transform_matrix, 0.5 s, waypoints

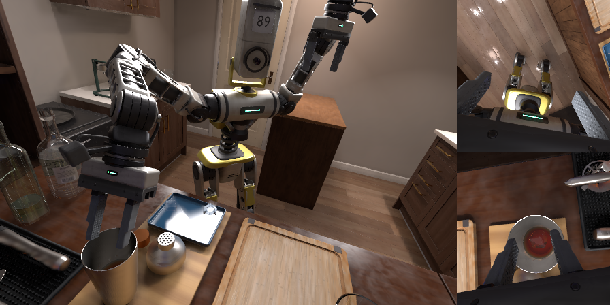R 510 -550 1150, 37 -33 -87, -65 -76 0, 44. L 338 50 1403, 0 0 -100, 0 -100 0, 110. Base. Camera 806 -524 1465, -74 46 -48, 47 87 11
right matrix: 0.658 -0.654 0.373 0.510 -0.567 -0.756 -0.326 -0.550 0.496 0.003 -0.868 1.150; gripper: 0.044
left matrix: 1.000 0.001 0.001 0.338 0.001 -1.000 -0.001 0.050 0.001 0.001 -1.000 1.403; gripper: 0.110
base: 0.000 0.000 0.000

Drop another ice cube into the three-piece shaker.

right matrix: 0.719 -0.589 0.368 0.478 -0.520 -0.808 -0.277 -0.501 0.461 0.008 -0.887 1.150
